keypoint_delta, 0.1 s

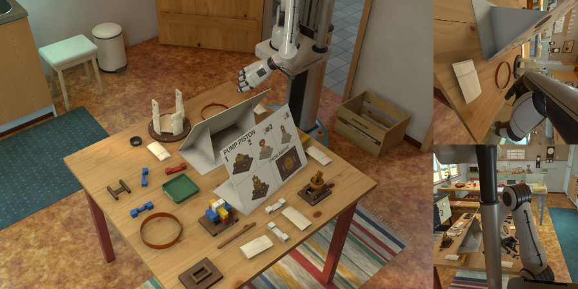R 144 1354 1931, -43 68 60, -70 17 -69, 43, tips 21 22 176, 21 110 178, 9 62 105, -14 57 94, -30 55 84. Base. Camera 1464, 0 68 74, 100 0 0

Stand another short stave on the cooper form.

R541527461502491508499483524t500500500i500501500m500500500r500500500l500500500 B500500500
